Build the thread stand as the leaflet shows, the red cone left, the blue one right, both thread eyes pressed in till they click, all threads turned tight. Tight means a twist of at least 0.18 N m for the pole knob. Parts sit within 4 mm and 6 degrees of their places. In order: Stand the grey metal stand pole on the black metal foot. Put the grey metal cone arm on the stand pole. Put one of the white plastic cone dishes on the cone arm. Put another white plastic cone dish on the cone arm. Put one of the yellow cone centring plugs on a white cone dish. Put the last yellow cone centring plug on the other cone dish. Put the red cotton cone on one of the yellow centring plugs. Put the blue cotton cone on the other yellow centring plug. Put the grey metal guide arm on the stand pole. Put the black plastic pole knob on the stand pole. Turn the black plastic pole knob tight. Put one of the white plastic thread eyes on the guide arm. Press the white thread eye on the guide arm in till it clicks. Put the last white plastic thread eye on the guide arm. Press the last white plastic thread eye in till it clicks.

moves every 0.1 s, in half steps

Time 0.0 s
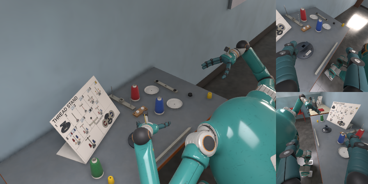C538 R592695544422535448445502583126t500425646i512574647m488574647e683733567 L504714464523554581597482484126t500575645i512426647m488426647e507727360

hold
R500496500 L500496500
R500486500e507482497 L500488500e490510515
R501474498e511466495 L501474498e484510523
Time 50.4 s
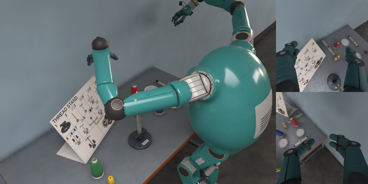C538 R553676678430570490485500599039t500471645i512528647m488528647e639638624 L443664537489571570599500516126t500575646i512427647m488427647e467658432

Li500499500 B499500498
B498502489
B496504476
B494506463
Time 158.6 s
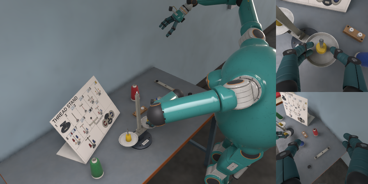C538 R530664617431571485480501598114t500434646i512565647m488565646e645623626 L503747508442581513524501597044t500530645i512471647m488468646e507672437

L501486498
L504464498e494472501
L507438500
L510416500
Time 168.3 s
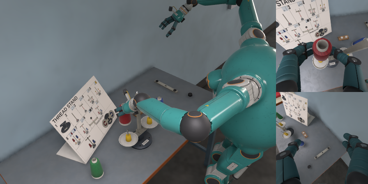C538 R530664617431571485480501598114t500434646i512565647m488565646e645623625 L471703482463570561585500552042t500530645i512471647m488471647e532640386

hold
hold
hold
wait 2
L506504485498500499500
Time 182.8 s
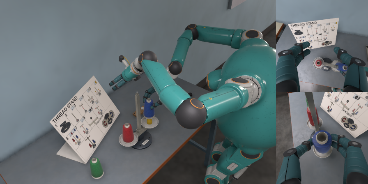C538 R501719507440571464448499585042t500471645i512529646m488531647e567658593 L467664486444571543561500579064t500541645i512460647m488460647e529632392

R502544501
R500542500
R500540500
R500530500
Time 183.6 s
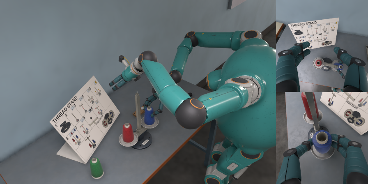C538 R501732506440571464448499585042t500471645i512529646m488531647e568668592 L467664486444571543561500579064t500541645i512460647m488460647e529632392

hold
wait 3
R502506501t500507499i500494499m500494499
Rt500500501i500499500m500499500
Rt500498500i500502500m500502500
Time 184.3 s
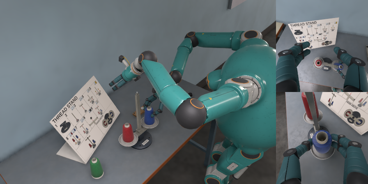C538 R501732507440571463448499585044t500470646i512530647m488531647e568668592 L467664486444571543561500579064t500541645i512460647m488460647e529632392

Rt500498500i500503500m500503500
Rt500497499i500504500m500504500
Rt500491500i500508500m500508500
Rt500490500
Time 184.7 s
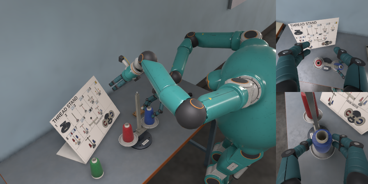C538 R501733507440571464448499585051t500466645i512534647m488536647e568668592 L467664486444571543561500579064t500541645i512460647m488460647e529632392

Rm500505500
Ri500503500
Rt500499500
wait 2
Rt500498500i500502500m500502500
Rt500490502i500510502m500510502
Rt500478502i500521502m500521502
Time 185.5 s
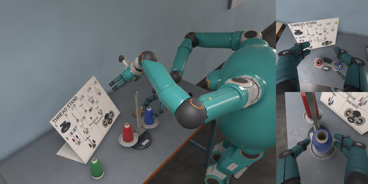C538 R501733507440571464448499585069t500456646i512542647m488543647e568668592 L467664486444571543561500579064t500541645i512460647m488460647e529632392

Rt500474501i500529500m500529500
Rt500478499i500521499m500521499
Ri500515498m500515498
Rt500491498
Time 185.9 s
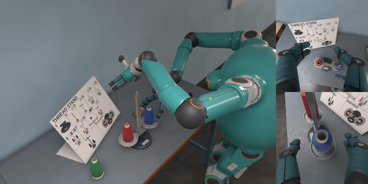C538 R501733507440571464448499585124t500429647i512570648m488570648e568668592 L467664486444571543561500579064t500541645i512460647m488460647e529632392

Ri500504499
Rt500498499
R505488503
R516466509
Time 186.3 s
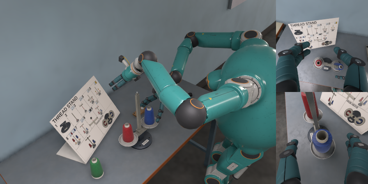C538 R502732507440571464448499585126t500425646i512574647m488574647e568668593 L467664486444571543561500579064t500541645i512460647m488460647e529632392

R526438515t500508500i500492500m500491500e511452527
R536418522t500512500i500488500m500488500e518434534
R536422542502506497500t500512500i500489500e526434543
R531448570503514492500t500509499i500490499m500491499e537446548
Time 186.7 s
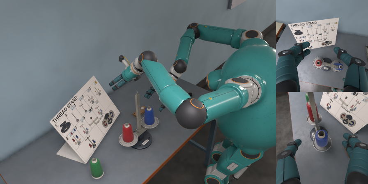C538 R508717513440572465449499586110t500436646i512563647m488563647e572656600 L467664486444571543561500579064t500541645i512460647m488460647e529632392

R526474593505524486500t500507499i500490499m500490499e542456548
R524486602507532483500t500505500i500489500m500489500e539460542
R526498603508536478500t500506500i500488500m500489500e537468535
R525502605508538478500t500507501i500488497m500488498e537472531
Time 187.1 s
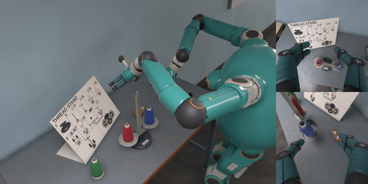C538 R514713534443580481469500595091t500443645i512551647m488551647e581648610 L467664486444571543561500579064t500541645i512460647m488460647e529632392

R523504604506538477500t500508500i500488493m500488494e538474529
R523508604503538478500t500508500i500487487m500488489e537480528
R522512605502540477500t500508498i500488487m500487486e537486528
R522516605502540477500t500508495i500489491m500489490e538490526
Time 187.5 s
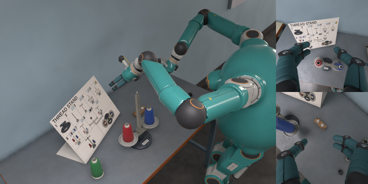C538 R519715558454589499497500600064t500453645i512533635m488535637e589644616 L467664486444571543561500579064t500541645i512460647m488460647e529632392

R523518604499538477500t500509491i500497495m500491494e537494523
R525522605498538479500t500510488i500498499m500498498e537500523
R523528604496538478500t500512488i500497499m500497499e534506521
R521532602493538478500t500510492i500497500e529508518
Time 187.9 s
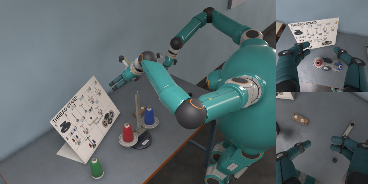C538 R525720580471595508526500597045t500466633i512528631m488528631e597643621 L467664486444571543561500579064t500541645i512460647m488460647e529632392

R521538600492538480500t500505499i500499500m500499500
R520546597492538480500t500497504i500498499m500497499
R520552594491538482500t500494503i500499500m500499500
R520564587488538482500t500500498
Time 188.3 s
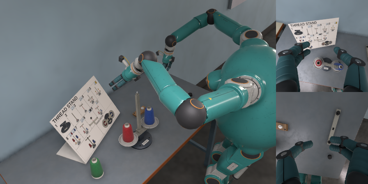C538 R529730601488599507552500585041t500468633i512526630m488525630e602648624 L467664486444571543561500579064t500541645i512460647m488460647e529632392

R516576575490536483500t500503496m500501500
R511586558490532486500t500504497e485546494
R507580539492524490500
R505562521t500503500
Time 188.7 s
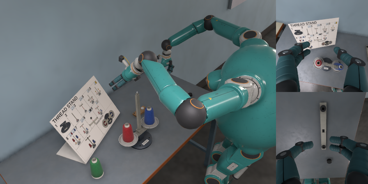C538 R532747614500600501571500571038t500470630i512526630m488526630e600658624 L467664486444571543561500579064t500541645i512460647m488460647e529632392

R503540507
hold
R500504500
hold
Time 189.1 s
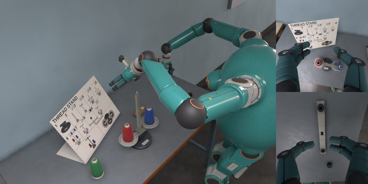C538 R532752615500600501571500570036t500473630i512526630m488526630e599661623 L467664486444571543561500579064t500541645i512460647m488460647e529632392

hold
hold
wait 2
R500520500
R501542498500502500500
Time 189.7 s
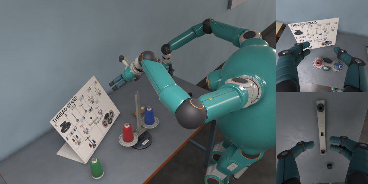C538 R533755615500600500571500570036t500473630i512526630m488526630e599662623 L467664486444571543561500579064t500541645i512460647m488460647e529632392

R503562499
R502568501
R500560500
R500542500
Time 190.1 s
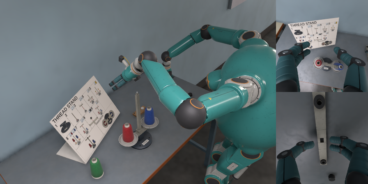C538 R533767615500600500572500570036t500473630i512526630m488526630e597670621 L467664486444571543561500579064t500541645i512460647m488460647e529632392

R500526500e493510493
R500516500
R500512500
R501514498
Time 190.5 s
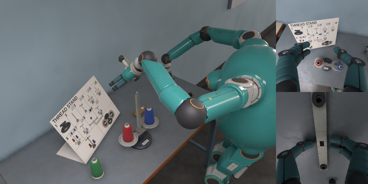C538 R533771615500600500572500570036t500473630i512526630m488526630e596673619 L467664486444571543561500579064t500541645i512460647m488460647e529632392

R500508500
hold
hold
Rm500500501
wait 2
R500502500t500504500i500495500m500495500
R500500500
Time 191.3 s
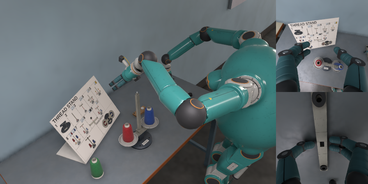C538 R533772615500600500572500570032t500475629i512524630m488524630e596673619 L467664486444571543561500579064t500541645i512460647m488460647e529632392

Rt500504500i500495500
Rt500503500i500495500m500496500
Ri500495500m500496500
Rt500502500i500495500m500496500
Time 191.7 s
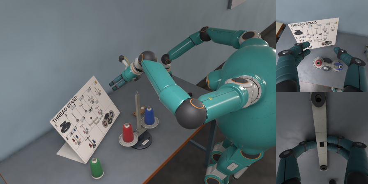C538 R533772615500600500572500570023t500478629i512518631m488519630e596673619 L467664486444571543561500579064t500541645i512460647m488460647e529632392

Rt500503500i500501500m500496500
Rt500501500m500496500
Rt500501499i500498499m500499500
Rt500506497i500493498m500495498
Rt500511494i500489495m500492495
Rt500512494i500490496m500490495
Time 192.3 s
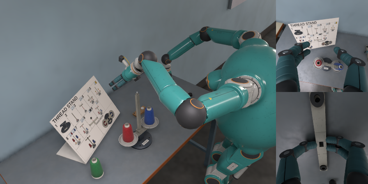C538 R533772615500600500572500570019t500480629i512516630m488517630e596673619 L467664486444571543561500579064t500541645i512460647m488460647e529632392

R500500500t500512494i500489495m500490495
hold
Ri500490496m500490496
hold
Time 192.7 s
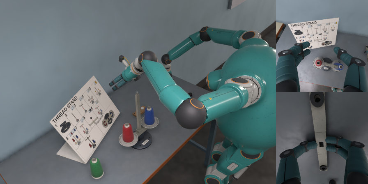C538 R533772615500600500572500570018t500480629i512516630m488516630e596673619 L467664486444571543561500579064t500541645i512460647m488460647e529632392

R500498500
R500482500
R500462500
R501436498
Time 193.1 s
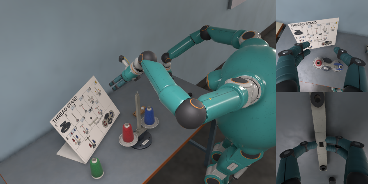C538 R533768615500600501572500570018t500480629i512516630m488516630e596671620 L467664486444571543561500579064t500541645i512460647m488460647e529632392

R504416498
R509402497e525436520
R513394492497500501500e529432518
R514394490e530436516
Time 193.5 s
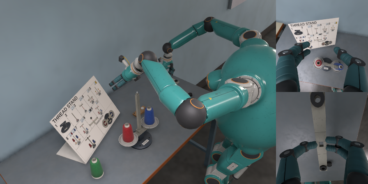C538 R535748614499600500572500570018t500480629i512516630m488516630e602658625 L467664486444571543561500579064t500541645i512460647m488460647e529632392

R513400492
R512422494
R507442497
R504472498
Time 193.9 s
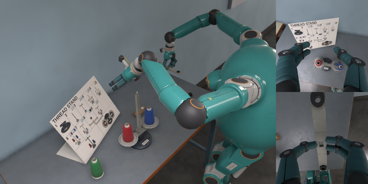C538 R537731613499600500572501570018t500480629i512516630m488516630e607648627 L467664486444571543561500579064t500541645i512460647m488460647e529632392

hold
hold
hold
hold
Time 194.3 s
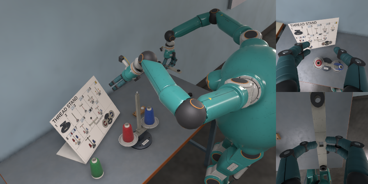C538 R537730613500600500572500570018t500480629i512516630m488516630e607648627 L467664486444571543561500579064t500541645i512460647m488460647e529632392

B500503504
B501509510
R498498499 B501516517
B502522523
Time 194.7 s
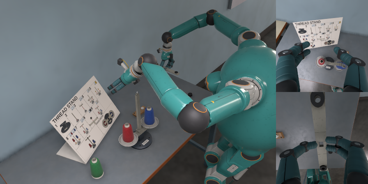C538 R531730606500600500569501572018t500480629i512516630m488516630e602648623 L465664477443571541558500581064t500541645i512460647m488460647e530632387

B502526529
L499500497 B502530534
B502533537
B502535538
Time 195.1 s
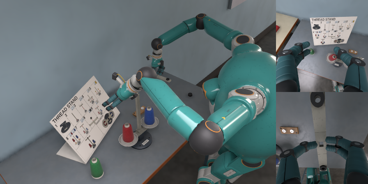C538 R515730587500600500562501578018t500480629i512516630m488516630e583648610 L462664453439571536550500586064t500541645i512460647m488460647e535632367

B502535538
B502534538
B502532536
B501529532
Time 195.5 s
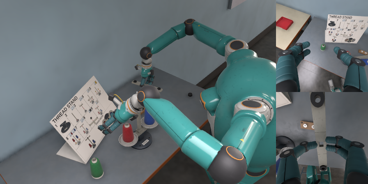C538 R497730559500600500552500585018t500480629i512516630m488516630e563648592 L461664419435571528539500592064t500541645i512460647m488460647e543632345

B501525527
B501519522
B501513515
B501507508
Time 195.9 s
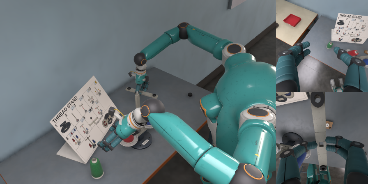C538 R490729545500600500547500588018t500480629i512516630m488516630e553648580 L462664403434571524534499594064t500541645i512460647m488460647e550632333

hold
hold
hold
hold
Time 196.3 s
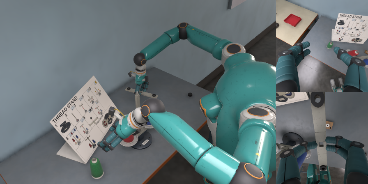C538 R490730545500600500547500588018t500480629i512516630m488516630e552648579 L462664403434571524534500594064t500541645i512460647m488460647e550632332

hold
R499474497500494500500
R499444497500484500500
R498414492500468500500
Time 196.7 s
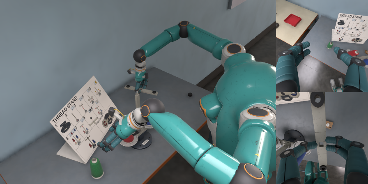C538 R490722544500600500539500592018t500480629i512516630m488516630e553646579 L462664403434571524534500594064t500541645i512460647m488460647e550632332

R497400486500452500500
R497392476500446500500
R494394467501444498500e493456483
R492398455501444498500e484458474
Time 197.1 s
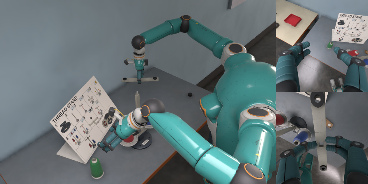C538 R489699538500600500500500600018t500480629i512516630m488516630e553637578 L462664403434571524534500594064t500541645i512460647m488460647e550632332

R490406444501444498500e477462467
R488414433500444500500
R486424422500444500500
R484436411500446500500
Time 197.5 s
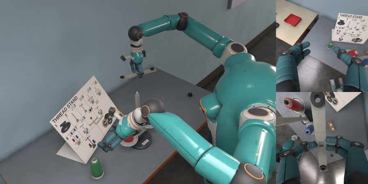C538 R487683525500600500464500593018t500480629i512516630m488516630e547630569 L462664403434571524534500594064t500541645i512460647m488460647e550632332

R483452405500446500500
R482470400500446500500
R484486404500452500500
R488504426500470500500
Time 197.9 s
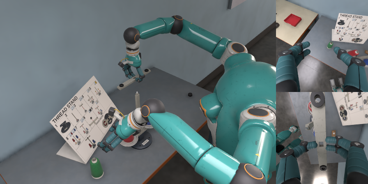C538 R483676503500600500429500570018t500480629i512516630m488516630e537628555 L462664402434571524534500594064t500541645i512460647m488460647e550632332

R491514453e481500467
R496512478
R499504494
hold
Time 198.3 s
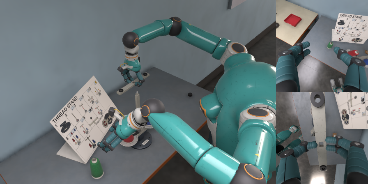C538 R482678498500600500427500569018t500480629i512516630m488516630e535629551 L462664403434571524534500594064t500541645i512460647m488460647e550632332

R500500500500500500500
R500500500
hold
hold
hold
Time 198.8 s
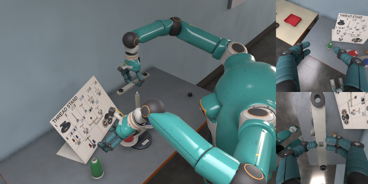C538 R482678498500600500427500569018t500480629i512516630m488516630e535629551 L462664403434571524534500594064t500541645i512460647m488460647e550632332

R509504484
R516508470497500501500
R517512468496500499500
R513514475496502499500
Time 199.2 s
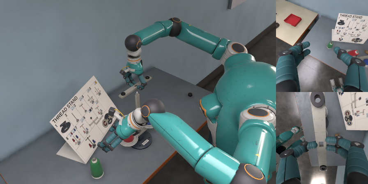C538 R485680493500600498428502569018t500480629i512516630m488516630e534629550 L462664402434571524534500594064t500541645i512460647m488460647e550632332

R507518486
R503522495
R500522500
R499520502
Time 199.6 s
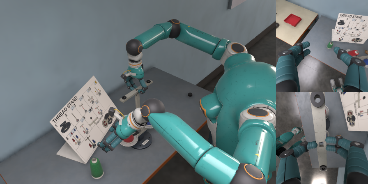C538 R486685492500600497428502569018t500480629i512516630m488516630e533631550 L462664403434571524534500594064t500541645i512460647m488460647e550632332

R499514502
R500508500
R500504500
R500506500
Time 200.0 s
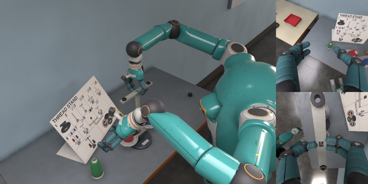C538 R486687492500600497428502569018t500480629i512516630m488516630e533633551 L462664403434571524534500594064t500541645i512460647m488460647e550632332

R500506500
R501506498
Ri500489495m500490495
hold
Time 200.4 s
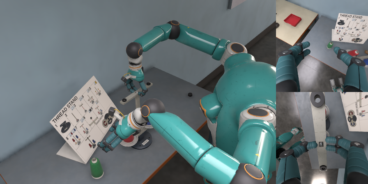C538 R486688492500600497428502569018t500480629i512516630m488516630e533633551 L462664403434571524534500594064t500541645i512460647m488460647e550632332

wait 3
R499502502
R499506502
R499508502
R500506500
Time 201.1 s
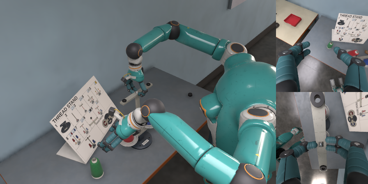C538 R485689492500600497428502569018t500480629i512516630m488516630e533634551 L462664403434571524534500594064t500541645i512460647m488460647e550632332

R500504500
hold
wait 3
Rt500506498i500494498m500495498
Rt500500501i500499500m500499500
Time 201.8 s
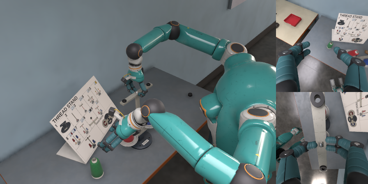C538 R485689492500600497428502569018t500480629i512516630m488516630e533634551 L462664403434571524534500594064t500541645i512460647m488460647e550632332

Rt500498500i500501500m500501500
Rt500498499i500503500m500503500
Rt500497499i500504500m500504500
Rt500493501i500509500m500509500
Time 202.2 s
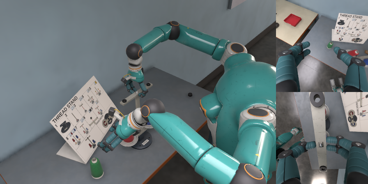C538 R485690492500600497428502569024t500477629i512518630m488518630e533634551 L462664403434571524534500594064t500541645i512460647m488460647e550632332

Rt500494500i500508500
Rt500497500
hold
hold
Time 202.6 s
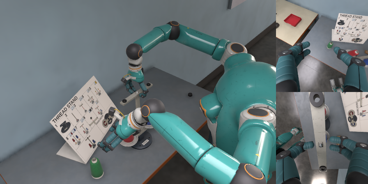C538 R485689492500600497428502569036t500472629i512526630m488526630e533634551 L462664403434571524534500594064t500541645i512460647m488460647e550632332

hold
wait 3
R500478500
R499452502499500502500
R499428509494506505500e518462510
